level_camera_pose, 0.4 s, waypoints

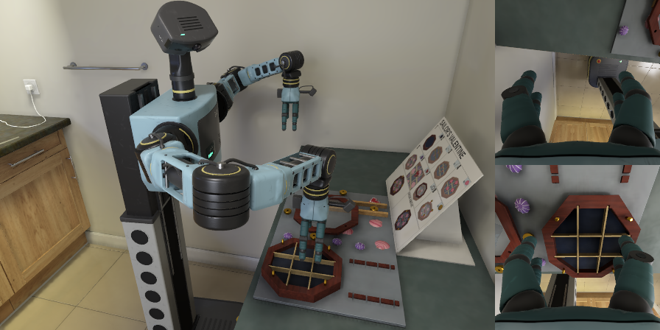R 142 567 707, 0 100 0, -27 0 -96, 112, tips 19 -65 131, 19 66 131, -19 66 131, -19 -66 131. L 143 441 1249, 0 100 0, -18 0 -98, 112, tips 19 66 131, 19 -66 131, -19 -66 131, -19 66 131. Base. Camera 662, -2 44 90, 100 4 0
R535642427500600500473500404112t500500500i500500500m500500500r500500500 L536610562500600500482500402112t500500500i500500500m500500500r500500500 B500500500

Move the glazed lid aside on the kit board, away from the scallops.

R536642428500600500473500404112 L536610563500600500482500402112 B500484493
